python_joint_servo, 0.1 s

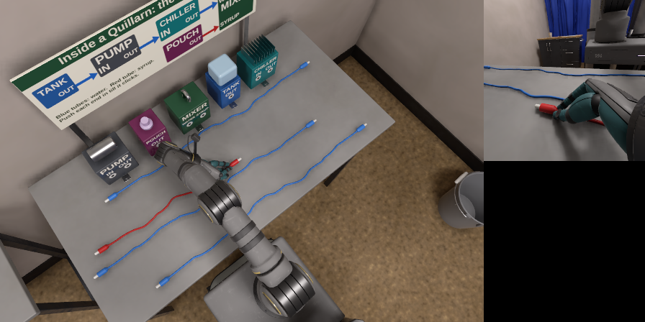R joints -3 69 1 62 146 -100 34, 460 -113 12, -4 -76 -65, -100 5 0, 0, tips 14 30 106, 13 46 106, 5 36 60. Torso joints 513. Base. Camera 125 110 1139, 27 -23 -94, -61 -80 2
arm.servo_j([-0.049, 1.197, 0.021, 1.074, 2.553, -1.753, 0.590])
arm.gripper.move(0.000)
arm.move_thumb(0.014, 0.030, 0.106)
arm.move_index(0.013, 0.046, 0.106)
arm.move_middle(0.005, 0.036, 0.060)
torso.move(0.513)
base.move(0.000, 0.000, 0.000)

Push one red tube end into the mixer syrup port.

arm.servo_j([-0.054, 1.135, 0.023, 1.132, 2.529, -1.740, 0.567])
arm.move_thumb(0.014, 0.042, 0.102)
arm.move_index(0.015, 0.035, 0.102)
arm.move_middle(0.005, 0.036, 0.059)
